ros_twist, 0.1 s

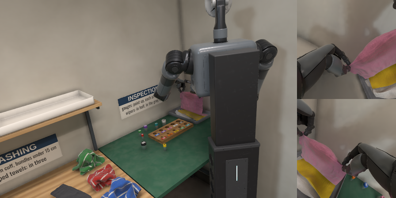R 525 3 187, 24 5 -97, 71 -69 14, 0, tips 17 35 123, 24 50 124, 6 45 63, -14 43 56. L 691 124 188, 20 -3 -98, -60 79 -15, 0, tips 17 -39 122, 24 -54 123, 6 -45 63, -14 -43 56. Base. Camera -1007 341 770, 94 4 -34, -1 -99 -13

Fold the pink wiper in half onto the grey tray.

right_twist: {linear: {x: -0.032, y: 0.040, z: -0.055}, angular: {x: 0.00, y: 0.00, z: 0.00}}
right_gripper: {position: 0.000}
right_thumb: {thumb_x: 0.000, thumb_y: 0.000, thumb_z: 0.000}
right_index: {index_x: 0.000, index_y: 0.000, index_z: 0.000}
right_middle: {middle_x: 0.000, middle_y: 0.000, middle_z: 0.000}
right_ring: {ring_x: 0.000, ring_y: 0.000, ring_z: 0.000}
left_twist: {linear: {x: -0.032, y: 0.037, z: -0.046}, angular: {x: 0.00, y: 0.00, z: 0.00}}
left_gripper: {position: 0.000}
left_thumb: {thumb_x: 0.000, thumb_y: 0.000, thumb_z: 0.000}
left_index: {index_x: 0.000, index_y: 0.000, index_z: 0.000}
left_middle: {middle_x: 0.000, middle_y: 0.000, middle_z: 0.000}
left_ring: {ring_x: 0.000, ring_y: 0.000, ring_z: 0.000}
cmd_vel: {linear: {x: 0.000, y: 0.000}, angular: {z: 0.00}}
